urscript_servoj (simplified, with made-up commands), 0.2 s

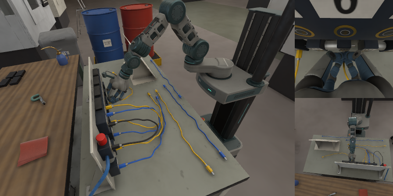R joints 25 -32 31 106 3 7 138, 744 -20 98, 58 2 -82, -55 -73 -41, 1, tips 0 -6 158, 10 0 159, 0 14 160, -14 0 160. Torso joints 584. Base. Camera 693 653 632, -18 -74 -65, -96 28 -6
servoj([0.4341, -0.5564, 0.5496, 1.8576, 0.0463, 0.1212, 2.4164])
rq_move(253)
set_thumb([0.000, -0.006, 0.158])
set_index([0.010, 0.000, 0.159])
set_middle([0.000, 0.014, 0.160])
set_ring([-0.014, 0.000, 0.160])
set_torso([0.584])
set_base([0.000, 0.000, 0.0000])

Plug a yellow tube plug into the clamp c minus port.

servoj([0.4334, -0.5552, 0.5533, 1.8527, 0.0465, 0.1141, 2.4168])
rq_move(255)
set_thumb([0.000, 0.022, 0.139])
set_index([-0.031, 0.000, 0.126])
set_middle([0.000, -0.029, 0.126])
set_ring([0.030, 0.000, 0.126])
set_base([0.000, 0.000, 0.0001])
